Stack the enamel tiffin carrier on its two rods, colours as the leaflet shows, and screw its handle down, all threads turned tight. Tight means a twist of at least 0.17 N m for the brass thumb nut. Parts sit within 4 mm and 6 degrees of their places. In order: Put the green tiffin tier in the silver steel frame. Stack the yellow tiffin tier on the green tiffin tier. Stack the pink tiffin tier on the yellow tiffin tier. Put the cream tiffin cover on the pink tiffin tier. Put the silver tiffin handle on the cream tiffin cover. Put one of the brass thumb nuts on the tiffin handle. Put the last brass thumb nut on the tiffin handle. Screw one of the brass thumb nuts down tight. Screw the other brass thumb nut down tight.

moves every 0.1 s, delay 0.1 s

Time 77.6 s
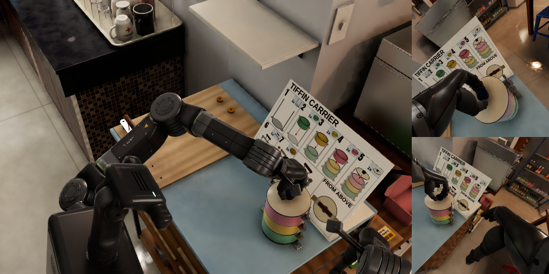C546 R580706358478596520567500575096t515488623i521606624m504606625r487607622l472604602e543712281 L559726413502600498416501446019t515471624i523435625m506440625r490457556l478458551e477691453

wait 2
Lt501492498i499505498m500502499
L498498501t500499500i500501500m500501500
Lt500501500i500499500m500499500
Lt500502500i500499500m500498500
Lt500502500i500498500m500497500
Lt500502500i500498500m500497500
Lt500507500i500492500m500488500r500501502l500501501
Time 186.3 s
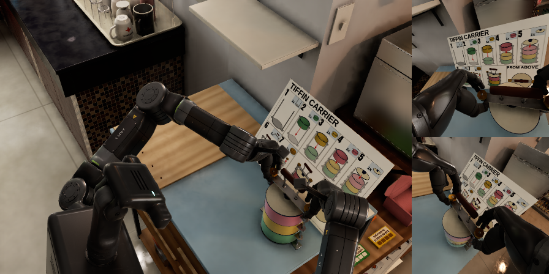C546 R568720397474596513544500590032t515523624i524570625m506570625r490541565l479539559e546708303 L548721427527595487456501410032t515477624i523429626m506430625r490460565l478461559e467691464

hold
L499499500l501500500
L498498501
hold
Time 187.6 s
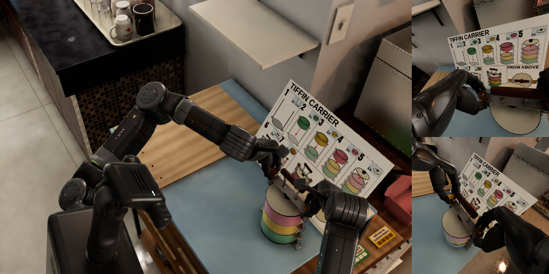C546 R569721398474596513544500590020t515528625i524562625m506565626r490540566l479539560e546708303 L548721428527595487456500410021t515472625i524436626m506436626r490460566l479461559e467691464

Rt500502499i499499500m500498499 Lt501486495i499509497m500506496r500500497l500500497
Rt501509498i499498499m499494498r500500499l500501499 Lt501484495i499509497m500508497
Rt501513497i499496498m500492498r500500497l501500497 Lt501484495i499510497r500500497
R499499499500508500500i499495498 L499498500500508500500r500500497l501499498
R499499499499526500500r500500497l501500497 L500498501500526500500l501499498e484510518
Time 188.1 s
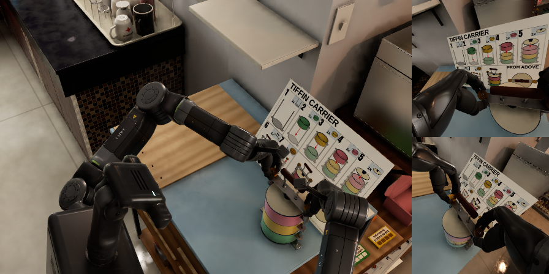C546 R569721398474595514547500588018t515530624i524561625m507564626r490540563l479539557e546708302 L548721428526596486453500412019t516470624i525437626m506436625r490460562l479460556e467691465

R498499499499543500500r500500497l501500497 L500498502500543500500m500508497r500500497l501499498
R497499499500552499500 L500498502500552500500r500500497l500500498
R497499499500554499500t501513496i499495498m499492497r500500497l500500498 L501498502500555500500
R497499499500554500500t502515496i499494498r500501497l500500498 L502498501500554499500r500499497l500500498e495526513
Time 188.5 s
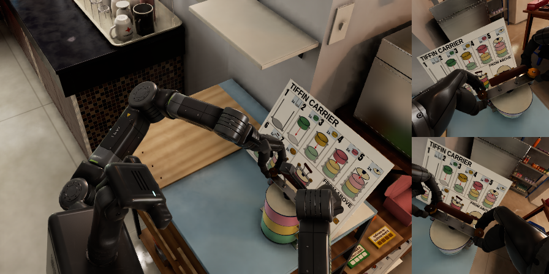C546 R569721398488596526591500541018t515530624i524561625m507564626r490540560l479539555e544699299 L548721428511596474409499459019t516470624i525437626m507436625r490460559l479460553e459701474

R497499499501554500500t502516495m499491496l500500498 L503498501499554499500
R497499500501554500500r500501498l500501498 L503498500499553499500
R497499500500554500500i499493498 L503498500499554500500r499499499l500499499
R497498500500540500500e487483540 L502498499499540499500
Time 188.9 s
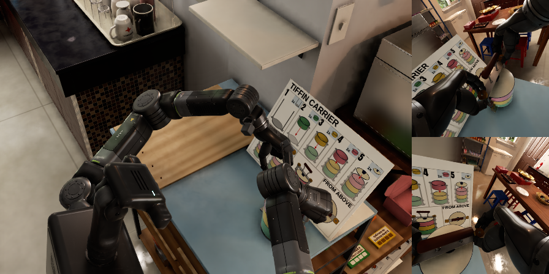C546 R569721398510596528595500468018t515530624i524561625m506564625r490541557l479540552e539690314 L549721428490596473405499531019t516471624i525437626m506437625r490459557l479459552e465709473

Rt501515496r499501499l500501499 L500498498499520499500
R498498499500505500500 Lt499486496i498508497m500505498r500498499
Lt499484495i497509497m500506498
Rr500502499l500501499 Li497510497
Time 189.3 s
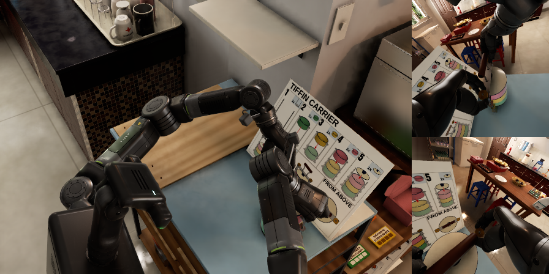C546 R569721398515596525588499452018t515530624i524561625m506564625r490542556l478541551e537687319 L549721429487596474412501547019t518471624i524437626m505438625r490457556l478459551e468710471

Lt498484495
hold
R498498499
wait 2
R498498499t501510498i499496499m500494498 Lt499489497i499507498m501504499
Rt500502500i500499500m500498500e497495501 L499498499500501501500t500498500i500502500m500501500
R498498499500501501500t500499500i500501500m500501500 Lt500501500i500499500m500499500
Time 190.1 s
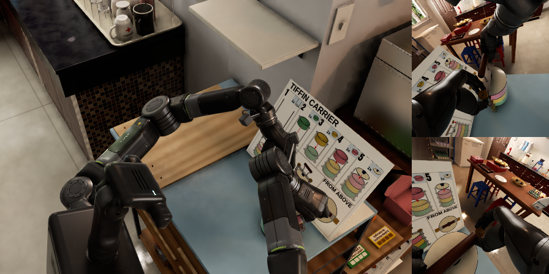C546 R568721398514596526588499452019t515530625i524562625m506565626r490543556l478542551e537686319 L549721429487596474412500547020t517471624i524436626m505437625r490457556l478459551e468710471

R498498499500498501500t500498500i500501500m500501500e496493498 L498498498500498500500t500501500i500499500m500498500
R500499499500480500500t500498499i500501499m500501499 L497499499500480500500t500502500i499498500m500498500
R500499499500460500500t500497499i500502499m500502499 L496499500500460500500t500502500i500497500m500497500e474488515
R501498498501450500500t500495500i500506500m500504499r500499502l500499501e517527454 L495499499500450500500t499504500i500493500m500495500r500501502l500501502
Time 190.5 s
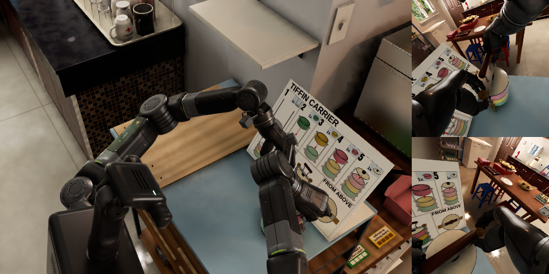C546 R568721398507596528597500476023t515528624i524565625m506568626r490543556l478542551e538686312 L549721428493596472403500523025t517474625i524434626m505435625r490457556l478459551e463708474

R501498498501447500500i499507500m500505499r500497503l501498505 L495498498500448500500i500494499m501495500r500502505l500501504
R502500498501447500500r500499505l500499504 L497500498500447500500t498502500i499497499r500501504l500501503
R502500499500448500500i500502500m501500500r500499503l501498504 L498499498500447500500r500502506l501501505
R502499499500448500500m500498500r500501505l500499504 L497499497500447500500i500501500r500501505
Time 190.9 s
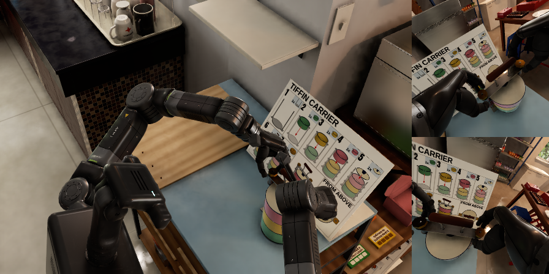C546 R568721398486596525588501548033t514524624i524571625m506572625r490541560l478540555e543698298 L548721428514596475412500452033t516477625i523429625m506430625r490458561l478460555e458699474

R502498500501448500500i500499500r500499505l501499504 L497498496500448500500l501501504e522471471
R501499500501454500500m500499500r500499505e509529517 L498498497500454500500r500500502l500500502
R500499500501472500500 L499498498500472500500r500500502
R499500500501489500500l500500501 L498500499500489500500l500500501
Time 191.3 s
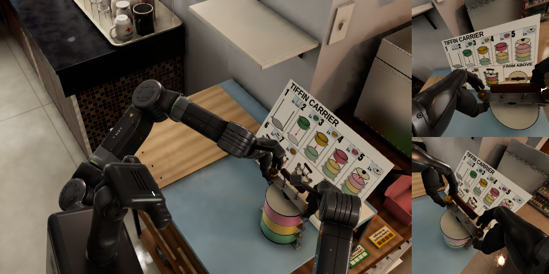C546 R568721397474596513546500589032t514524624i524570625m506571625r490540566l479539559e546708303 L548721427527595487454500411032t515477625i524429625m506430625r490459565l478461559e466690464

L498499500
hold
hold
hold
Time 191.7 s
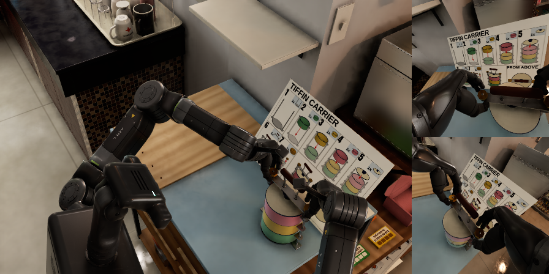C546 R568720397474596514544499590032t514524624i524570625m507571625r490540566l478539559e546708303 L548721428527595487455500410032t515477625i524429625m506430625r490459566l478461560e466689464

hold
R500500500499500500500
hold
hold
